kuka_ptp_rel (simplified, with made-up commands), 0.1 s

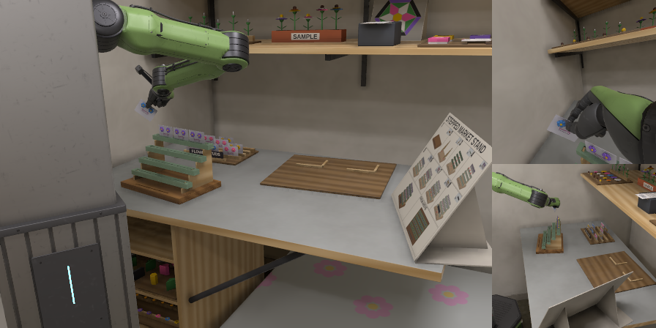R joints -26 77 122 -42 133, 498 -384 263, 61 35 -71, 63 -76 17, 0, tips 21 45 123, 22 58 126, 5 34 78, -9 33 67. Torso joints 779. Base. Camera -1128 58 559, 86 -42 -30, -45 -89 -3

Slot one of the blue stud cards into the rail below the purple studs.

PTP_REL {A1 0.09, A2 -2.76, A3 3.53, A4 -7.88, A5 -2.35}
